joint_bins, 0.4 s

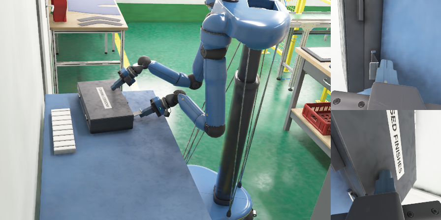R joints -16 5 112 8 -68 -99, 590 -39 101, 69 33 -64, 57 28 77, 0. L joints -53 -21 119 -56 -74 -19, 403 85 28, 84 21 -50, -49 -12 -87, 0. Torso joints 621. Base. Camera 139 1868 1102, 7 -86 -50, -99 -12 8

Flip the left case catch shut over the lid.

128 128 128 128 128 128 0 130 128 133 130 127 122 13 128 128 128 128
